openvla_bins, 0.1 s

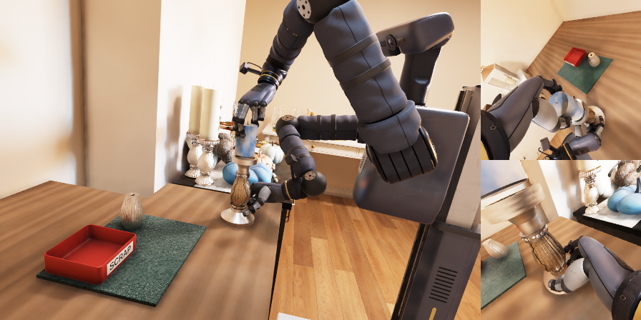R 0 138 864, -78 57 -24, -47 -28 84, 41, tips 15 8 125, 15 85 125, 6 44 74, -10 40 66, -21 39 59. L 19 -79 803, -11 96 26, 54 -16 83, 49, tips 15 -15 124, 24 -79 125, 6 -80 125, -10 -41 58, -21 -40 53. Camera 397, 11 -96 -26

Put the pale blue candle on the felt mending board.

128 128 128 128 128 128 110 128 128 128 128 128 128 128 128 128 128 128 128 128 128 128 118 123 127 128 128 128 93 128 128 128 128 128 128 128 128 128 128 128 128 128 128 128
